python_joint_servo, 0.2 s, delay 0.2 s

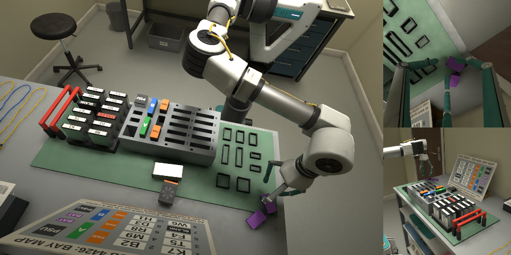R joints 97 13 -97 85 93 -85 48, 629 43 894, 0 -1 -100, 92 40 0, 53, tips 0 -33 200, 29 16 200, -29 17 200. Torso joints 313. Base. Camera 870 -250 1538, -56 -1 -83, -16 98 10
arm.servo_j([1.693, 0.229, -1.686, 1.492, 1.625, -1.484, 0.843])
arm.gripper.move(0.053)
arm.move_thumb(0.000, -0.033, 0.200)
arm.move_index(0.029, 0.016, 0.200)
arm.move_middle(-0.029, 0.017, 0.200)
torso.move(0.313)
base.move(0.000, 0.000, 0.000)

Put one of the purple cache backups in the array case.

arm.servo_j([1.675, 0.229, -1.693, 1.493, 1.606, -1.467, 0.847])
arm.move_thumb(0.000, -0.033, 0.199)
arm.move_index(0.028, 0.017, 0.200)
